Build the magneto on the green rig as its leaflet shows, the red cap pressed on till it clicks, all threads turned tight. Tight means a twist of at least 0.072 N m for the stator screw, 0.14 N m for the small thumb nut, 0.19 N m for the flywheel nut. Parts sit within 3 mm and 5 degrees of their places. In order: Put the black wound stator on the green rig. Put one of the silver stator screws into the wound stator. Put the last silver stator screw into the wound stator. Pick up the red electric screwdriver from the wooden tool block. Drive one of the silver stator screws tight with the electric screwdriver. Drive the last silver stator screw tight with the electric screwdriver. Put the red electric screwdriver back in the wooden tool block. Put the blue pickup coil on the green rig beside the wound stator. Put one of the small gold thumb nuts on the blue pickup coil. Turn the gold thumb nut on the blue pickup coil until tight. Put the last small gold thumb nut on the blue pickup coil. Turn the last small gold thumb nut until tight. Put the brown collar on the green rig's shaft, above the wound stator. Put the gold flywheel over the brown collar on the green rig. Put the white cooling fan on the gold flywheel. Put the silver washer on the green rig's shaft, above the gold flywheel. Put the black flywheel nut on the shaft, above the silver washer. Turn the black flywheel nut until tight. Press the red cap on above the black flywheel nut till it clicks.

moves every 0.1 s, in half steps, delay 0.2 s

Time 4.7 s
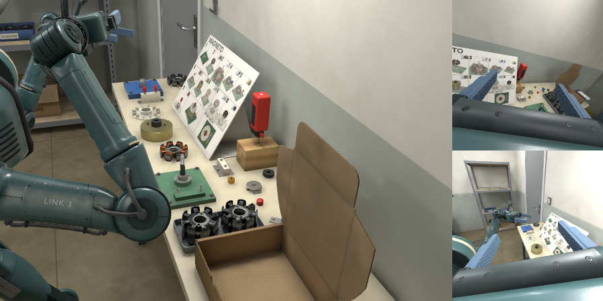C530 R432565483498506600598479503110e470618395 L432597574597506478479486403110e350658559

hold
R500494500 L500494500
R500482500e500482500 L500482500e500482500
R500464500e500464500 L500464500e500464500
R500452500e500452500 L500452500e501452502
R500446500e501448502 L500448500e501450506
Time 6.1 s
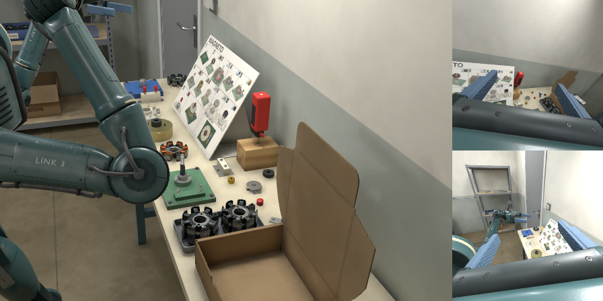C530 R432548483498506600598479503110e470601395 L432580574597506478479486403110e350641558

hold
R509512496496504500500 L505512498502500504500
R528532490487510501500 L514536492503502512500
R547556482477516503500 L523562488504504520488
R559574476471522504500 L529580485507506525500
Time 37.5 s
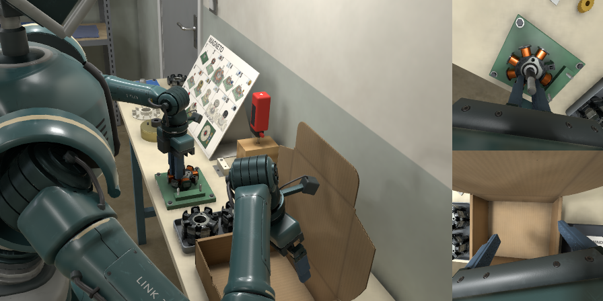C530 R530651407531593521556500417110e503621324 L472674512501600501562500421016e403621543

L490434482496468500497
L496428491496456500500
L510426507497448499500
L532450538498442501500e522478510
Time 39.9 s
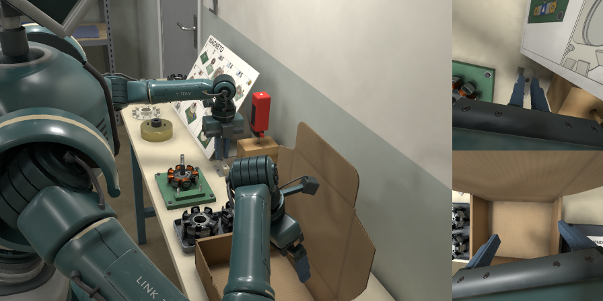C530 R530651407531593521556500417110e503621324 L503677542500600500595500532013e428627537

hold
L498502501500500500487
hold
hold
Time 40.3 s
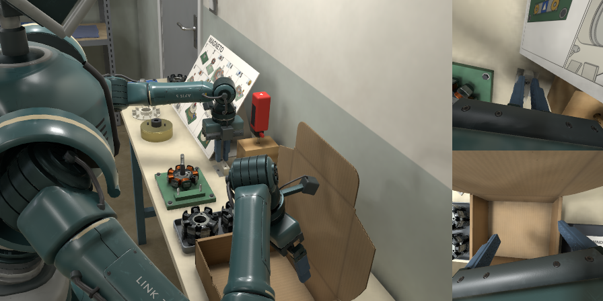C530 R530651407531593521556500417110e503621324 L503679542500600500595500532013e428627536

hold
hold
hold
L500490500
L500476500
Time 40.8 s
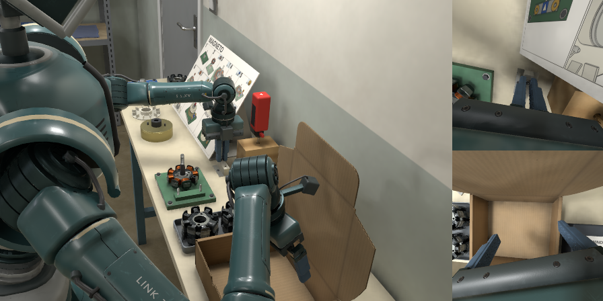C530 R530651407531593521556500417110e503621324 L503679542500600500595500532008e428627536

L503462501
L499456498
L486456493
L469460489
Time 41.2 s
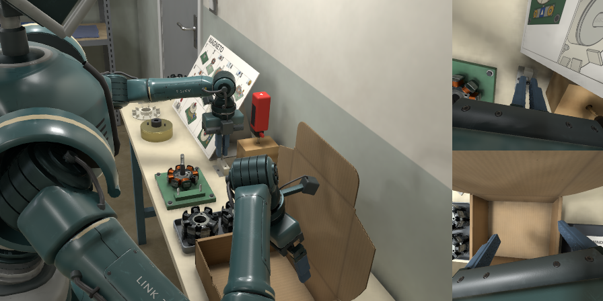C530 R530651407531593521556500417110e503621324 L503673542500600500595500532008e428626537

L454474485
L449486483
L467494488
hold
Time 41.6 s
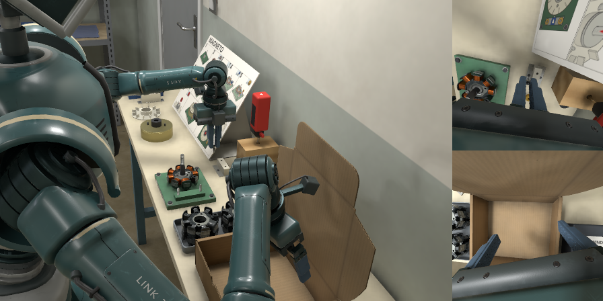C530 R530651407531593521556500417110e503621324 L496666539501600500595499532008e423623540

L500500500
hold
L499500498500504500500
L495498493500514500500
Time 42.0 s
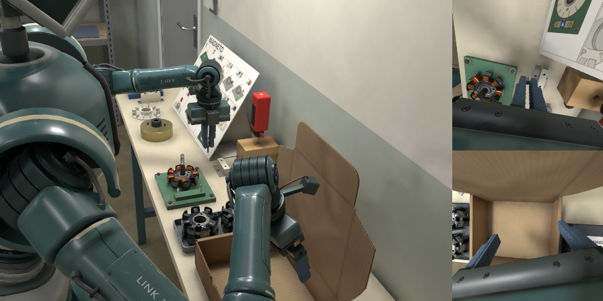C530 R530651407531593521556500417110e503621324 L493666538500600500595500532008e418622541

L492498486500526500500
L486496478500538500500
L484494472500548500500
L484492468500556500500
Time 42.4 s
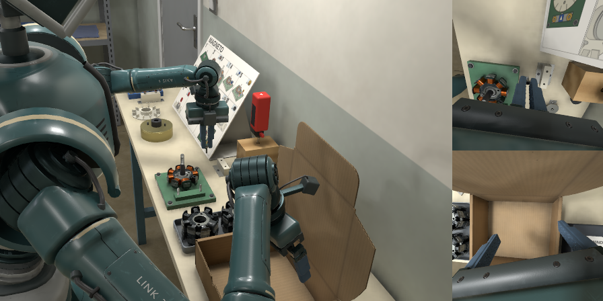C530 R530651407531593521556500417110e503621324 L492665536500600500598500519008e418622542

L480492465500562500500
L480492463497564499500
L480494463497564499500
L480500465498562501500
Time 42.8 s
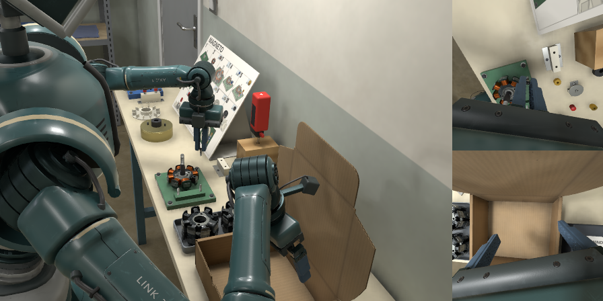C530 R530651407531593521556500417110e503621324 L488664529500600501597500476008e415620543

L482506469500558500500
L484508474500552500500
L487508480500544500500
L491512484500532500500
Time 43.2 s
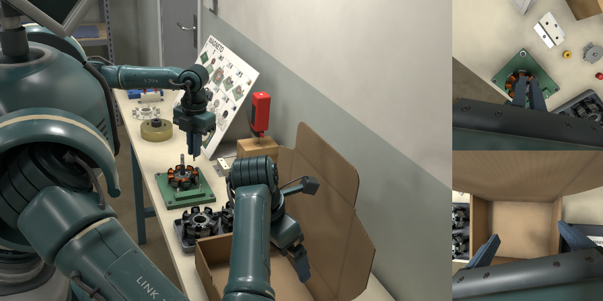C530 R530651407531593521556500417110e503621324 L483664522501600500577500436008e412618544

L493516490500520500500
L498512495500510500500
hold
hold
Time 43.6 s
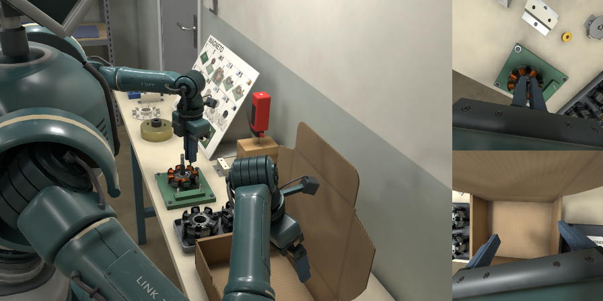C530 R530651407531593521556500417110e503621324 L482667519500600500562500421008e411618544

hold
L497502499
L494502496
L493504494
L496506495
L499508498
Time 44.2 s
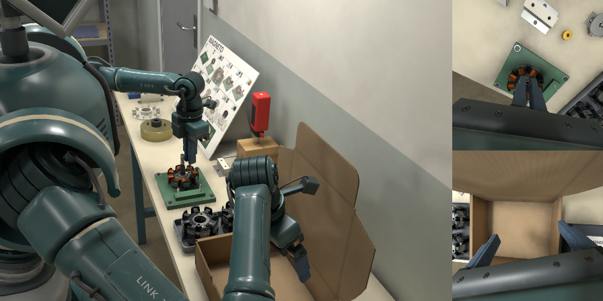C530 R530651407531593521556500417110e503621324 L481667519501600500561500421008e410618544

L500510500
L501510502
L501510502
L500512500
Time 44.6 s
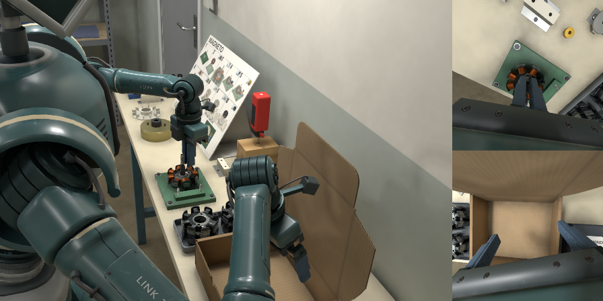C530 R530651407531593521556500417110e503621324 L481669518500600500561500421008e410618544

L499512498
L500512500
L500512500
L500510500
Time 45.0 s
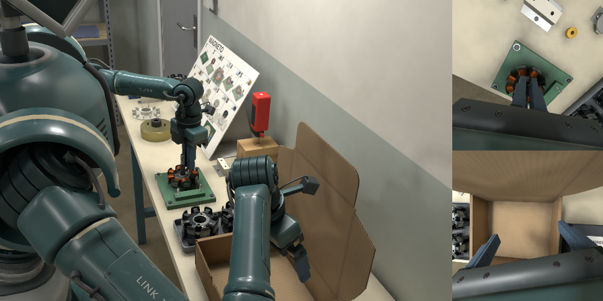C530 R530651407531593521556500417110e503621324 L481671518500600500561500421008e410619543

L500508500
L500508500
L500508500
L500506500
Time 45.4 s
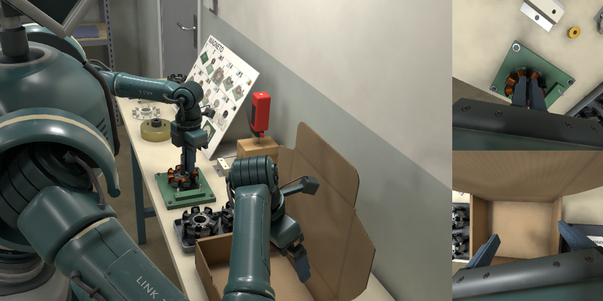C530 R530651407531593521556500417110e503621324 L481673518500600500561500421008e409620543

L500508500
hold
L500500500
hold
hold
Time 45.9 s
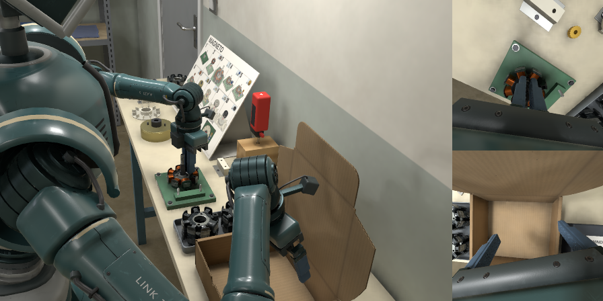C530 R530651407531593521556500417110e503621324 L481674518501600500561500421008e409620543

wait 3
L500500500500500500510
L500500500499500498508
hold
hold
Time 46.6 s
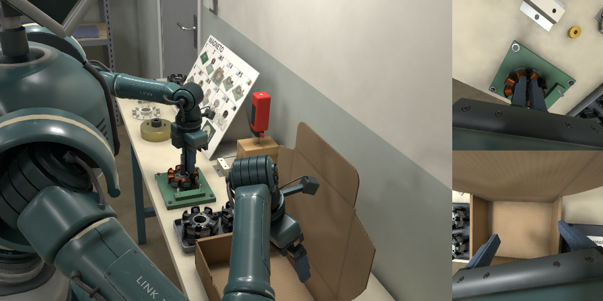C530 R530651407531593521556500417110e503621324 L481674518500600500561500421010e409620543

L501494502500498500500
L503476503500494500500
L512456508499484498540
L531446517497470497500
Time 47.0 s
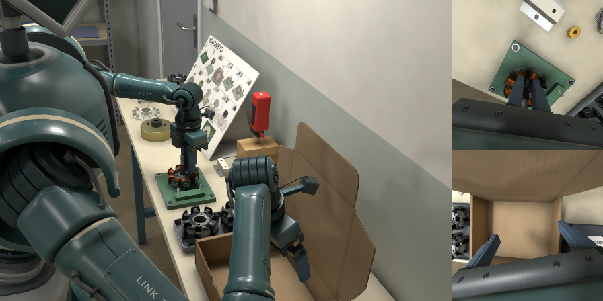C530 R530651407531593521556500417110e503621324 L481674518501600500562499421016e409620543

L551440528497458497500
L572428536496452495500
L584418537498450496500e576490495
L588408531499448498500e587462499
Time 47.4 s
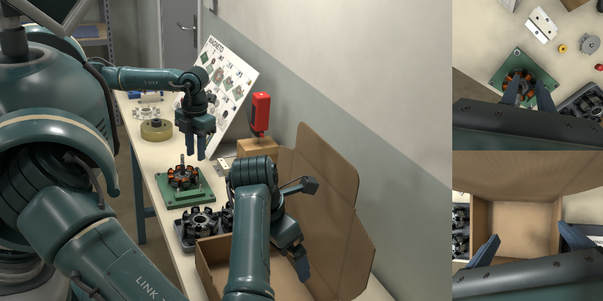C530 R530651407531593521556500417110e503621324 L487663522503600498577496436035e414619543

L586402528500448500500e587432504
L584398527500448500500e583414501
L582400532501448502500e582406493
L579410542500446504500e580404483
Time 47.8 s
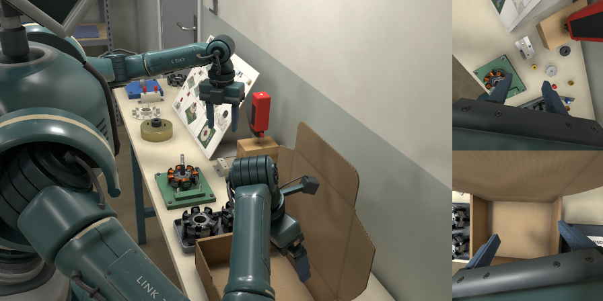C530 R530651407531593521556500417110e503621324 L505643529505600498595494469056e432611543

L575430552500446504500e575422472
L565462563502452504500e565448465
L548490564502460504500e556472464
L530510554501470502500
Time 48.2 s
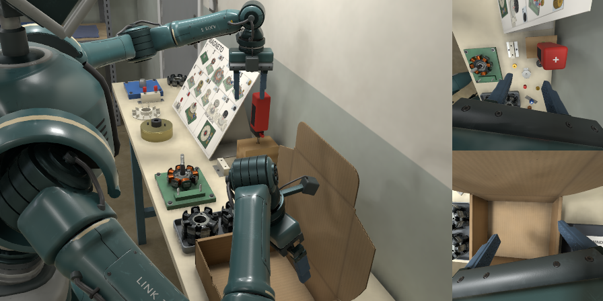C530 R530651407531593521556500417110e503621324 L522625537502600499600498509056e449592539

L517516538500482500500
L509510520500492500500
hold
hold
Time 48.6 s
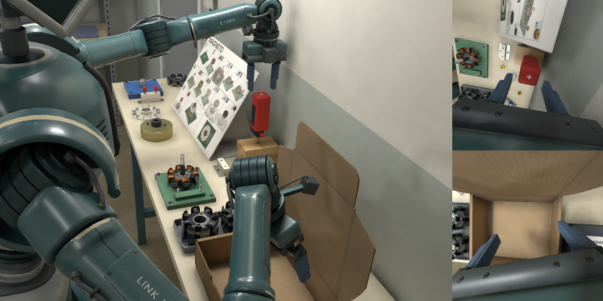C530 R530651407531593521556500417110e503621324 L529625548500600499595500532056e458588533

hold
L499528498504502498500
L498552495506502499500
L497566497
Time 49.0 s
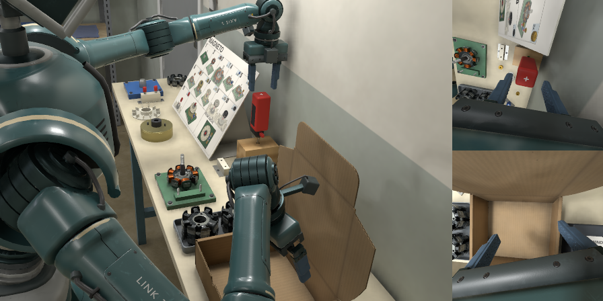C530 R530651407531593521556500417110e503621324 L530625549500600499595500532056e459588533

L499564498
L500556500
L500540500
L500520500
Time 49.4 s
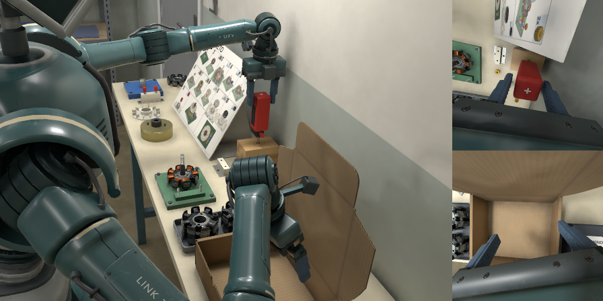C530 R530651407531593521556500417110e503621324 L530637548500600502595499532056e456594534

L500506500
hold
L500500500500500500475
hold
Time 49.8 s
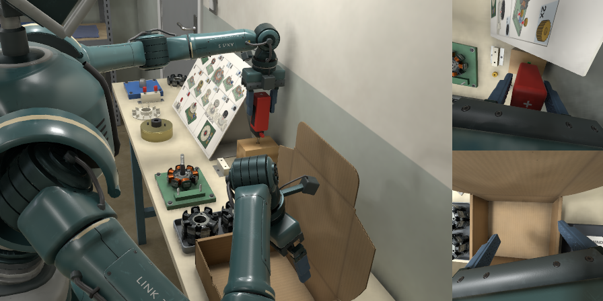C530 R530651407531593521556500417110e503621324 L530643548501600502595499532056e456597534

hold
hold
hold
hold
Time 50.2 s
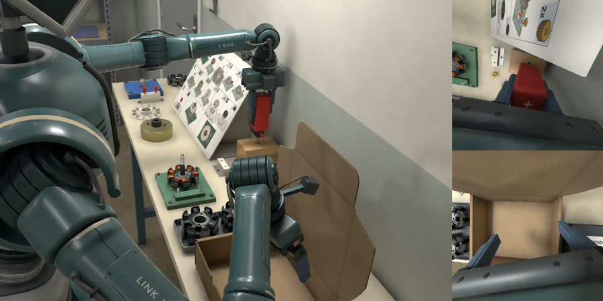C530 R530651407531593521556500417110e503621324 L530643548500600502595499532042e456597534

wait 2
L500482500
L500462500
L500442500
L500428500
L500424500
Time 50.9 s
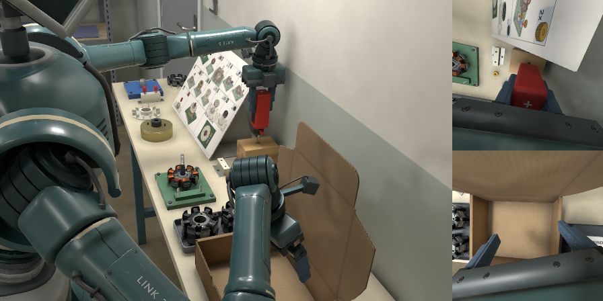C530 R530651407531593521556500417110e503621324 L530639548500600502595499532042e456595534

L497428497
L472454482499500498500
L443484464498500496500
L416506454498500496500e408518555
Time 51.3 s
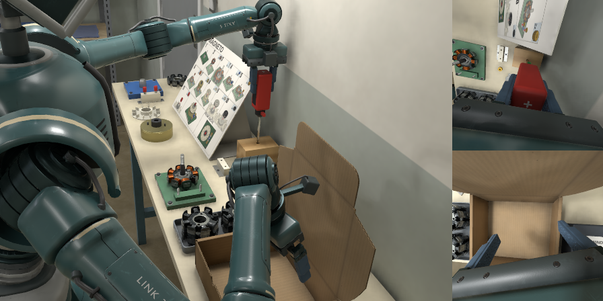C530 R530651407531593521556500417110e503621324 L529625548500600502595499532042e457588534

L403514442497500497500e398512551
L397516434e402512541
L396512432e412510530
L400508437497500503500e420508522
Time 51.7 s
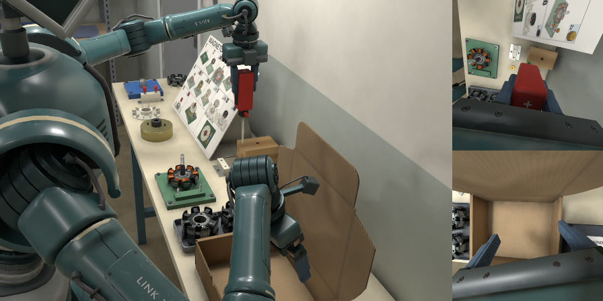C530 R530651407531593521556500417110e503621324 L514624539504600502595496532042e440591544

L406502441e432500514
L418498446498500505500e446494511
L432500455
L454508470500498504500
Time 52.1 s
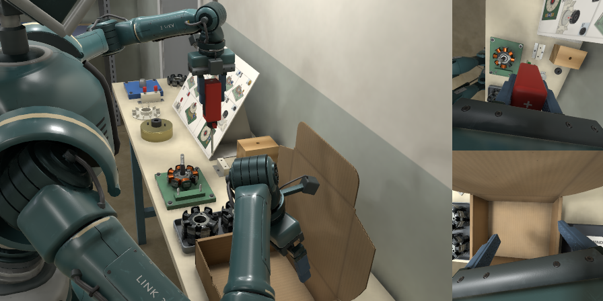C530 R530651407531593521556500417110e503620324 L493626526503600501595497532042e423592549

L473516483
L488514492
hold
hold
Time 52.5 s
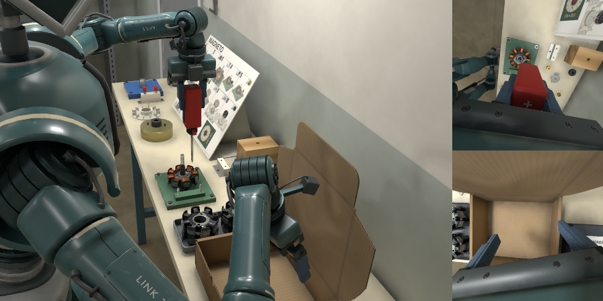C530 R530651407531593521556500417110e503621324 L482628519501600501595499532042e416592550

hold
L494510496
L490520493502500499500
L491514495
hold
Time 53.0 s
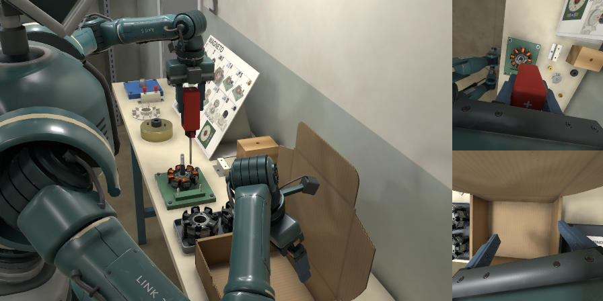C530 R530651407531593521556500417110e503621324 L481629518500600500595500532042e415592550

L500498500
hold
hold
L500504500
L500510500
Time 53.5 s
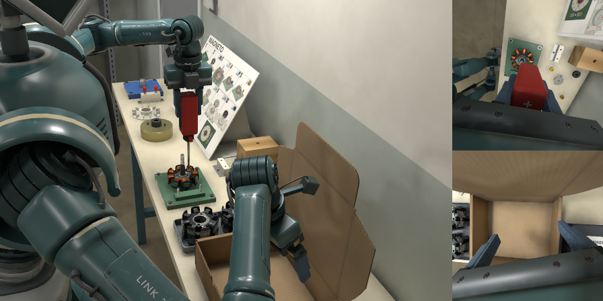C530 R530651407531593521556500417110e503621324 L480632518501600501595499532042e414592550

L500512500
L500512500
L500516500
L500518500
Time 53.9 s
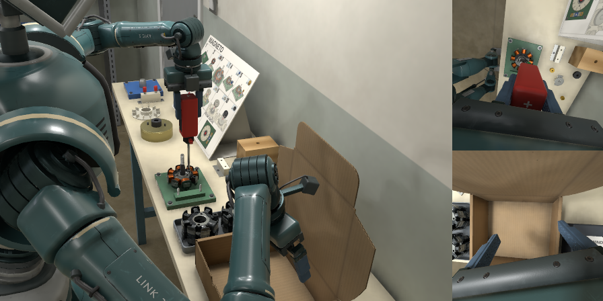C530 R530651407531593521556500417110e503621324 L480633518501600501595499532042e414593550

hold
hold
hold
hold
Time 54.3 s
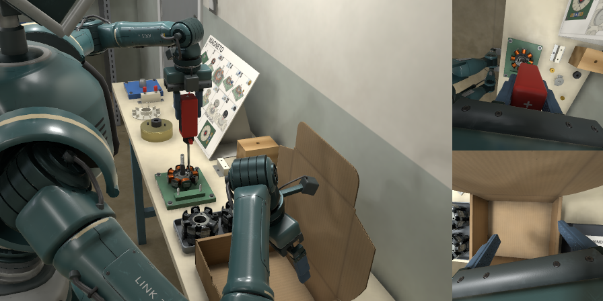C530 R529651407531593521556500417110e503621324 L480633518501600502595499532042e414593550

L500516500
hold
hold
hold
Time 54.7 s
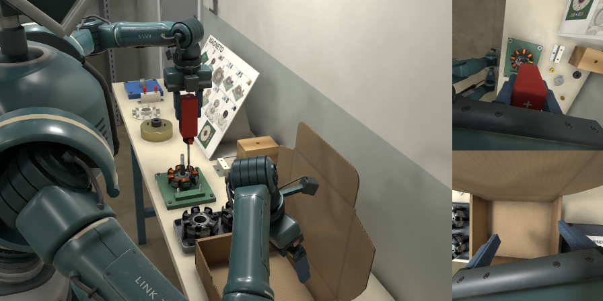C530 R530651407531593521556500417110e503621324 L480633518501600502595499532042e414593550

hold
L500516500
hold
hold
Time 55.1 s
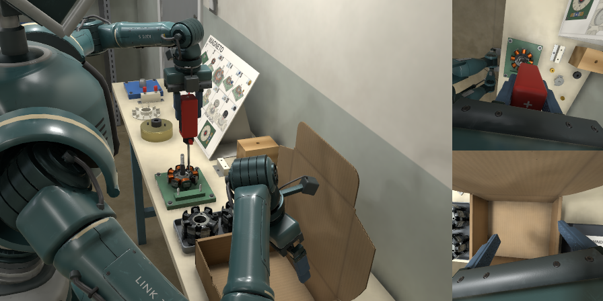C530 R530651407531593521556500417110e503621324 L480634518501600502595499532042e414593550

L500516500
hold
hold
L500516500
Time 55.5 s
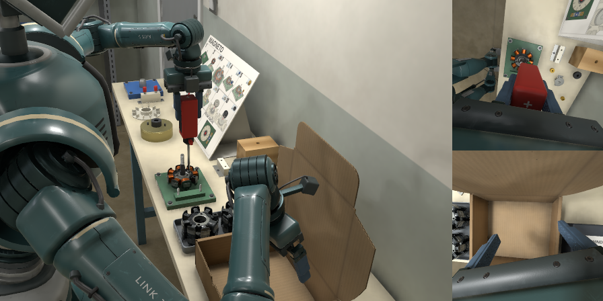C530 R530651407531593521556500417110e503621324 L480634518501600502595499532042e414593550

hold
L500516500
hold
hold
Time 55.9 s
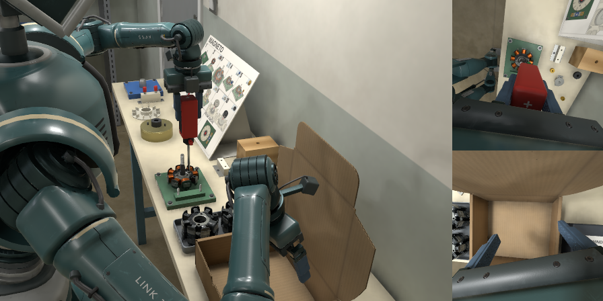C530 R530651407531593521556500417110e503621324 L480634518501600502595499532042e414593550

L500516500
hold
L500516500
hold
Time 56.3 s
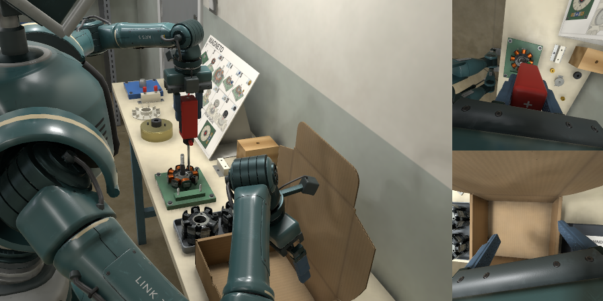C530 R530651407531593521556500417110e503621324 L480634518501600502595499532042e414593550

hold
L500516500
hold
hold
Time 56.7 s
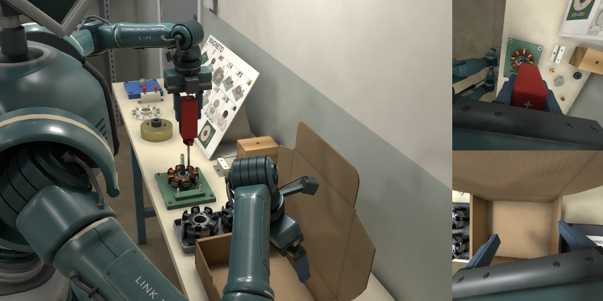C530 R530651407531593521556500417110e503621324 L480635518501600502594499533042e414593550

hold
hold
hold
hold
